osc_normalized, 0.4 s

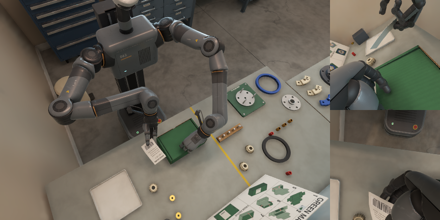R 532 -154 1027, 78 -45 -44, -36 26 -89, 39, tips 17 19 124, 26 76 125, 6 74 124, -13 41 66. L 624 22 951, -9 -1 -100, -18 98 0, 16, tips 16 -24 123, 26 -69 125, 6 -44 75, -13 -40 67. Base. Camera 814 -245 1892, -40 25 -88, 51 86 2

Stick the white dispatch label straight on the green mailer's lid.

[0.100, -0.292, 0.063, -0.004, 0.008, -0.009, -0.21, 0.000, -0.043, 0.000, 0.006, 0.057, -0.006, 0.000, 0.044, -0.001, 0.000, 0.000, 0.000, 0.000, 0.000, 0.000, 0.000, 0.000, 0.000, 0.65, 0.007, 0.001, 0.005, 0.000, 0.000, 0.000, 0.000, 0.000, 0.000, 0.000, 0.000, 0.000, 0.000, 0.000, 0.000]
